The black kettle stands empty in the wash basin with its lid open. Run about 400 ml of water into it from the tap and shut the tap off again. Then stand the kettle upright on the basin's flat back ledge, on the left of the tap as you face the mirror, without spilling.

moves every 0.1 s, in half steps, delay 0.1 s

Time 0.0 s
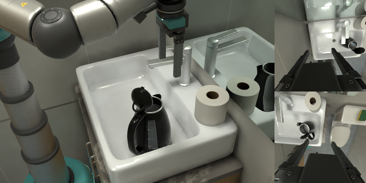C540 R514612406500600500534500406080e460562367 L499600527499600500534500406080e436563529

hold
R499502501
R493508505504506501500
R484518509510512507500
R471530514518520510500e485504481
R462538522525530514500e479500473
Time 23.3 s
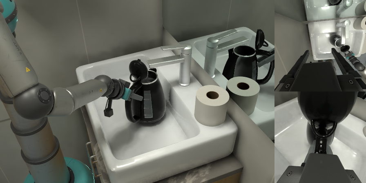C540 R488686463541572556581499442026e432611379 L499600527499600500534500406080e436563529

hold
hold
hold
R492492506
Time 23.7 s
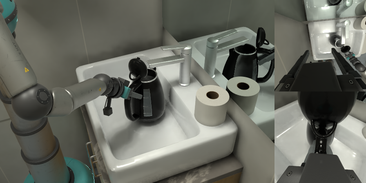C540 R488683463541571557581500442026e431611377 L499600527499600500534500406080e436563529

R481492512
R466492523504502496500
R456490533503504497500
R452484551504504498500
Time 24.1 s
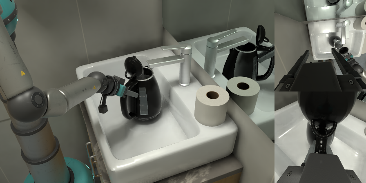C540 R483683466543571556580499440026e427613379 L499600527499600500534500406080e436563529

R455478568507504498500e464530540
R462470581507504495500e467530554
R469464585505504497500
R477448582507504498500
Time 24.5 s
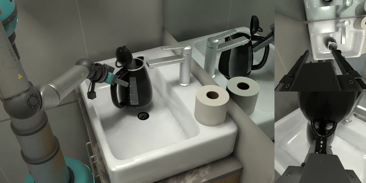C540 R475680479545572553577499437026e419620388 L499600527499600500534500406080e436563529

R485432573510506495500
R493420561508506494500
R500414551507506495500
R517412550507506495500
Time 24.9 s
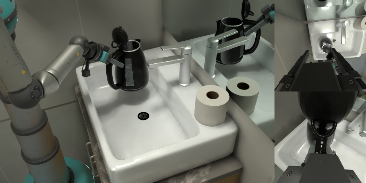C540 R471666496547572551574499433026e416624402 L499600527499600500534500406080e436563529

R533420553508508494500
R552444552505510494500
R569468549504510496500
R580484542504510496500
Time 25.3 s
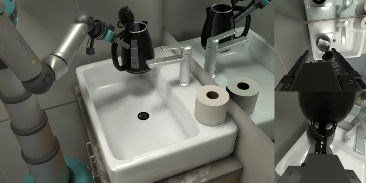C540 R480653507551571548569499428026e421623416 L499600527499600500534500406080e436563529

R581492538507508495500
R570498530505506494500
R555500523504506496500
R539504516
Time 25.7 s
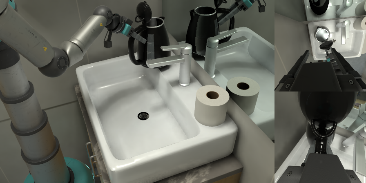C540 R497654515554571546565500424026e430617428 L499600527499600500534500406080e436563529

R526508510504502496500
R516510506
R511508502
R507500501
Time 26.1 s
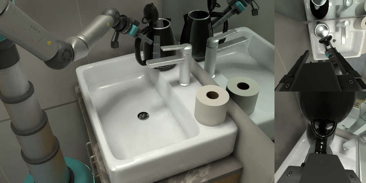C540 R502656517555571545563500422026e434614433 L499600527499600500534500406080e436563529

R500496500
hold
hold
R500492500504500493500
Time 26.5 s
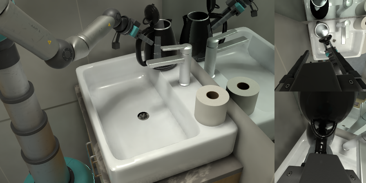C540 R503658517555571545563500423026e434614434 L499600527499600500534500406080e436563529

hold
R500494500
R501498501
R506502503
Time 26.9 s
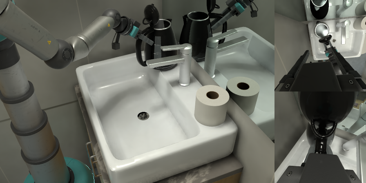C540 R503658517555570545563499423026e434614434 L499600527499600500534500406080e436563529

R507502501505500494500
R507502501
R503502500
R499496499
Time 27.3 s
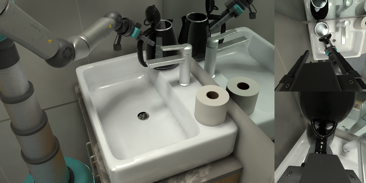C540 R504659518556569545563500423026e435613434 L499600527499600500534500406080e436563529

R499494499
hold
hold
hold
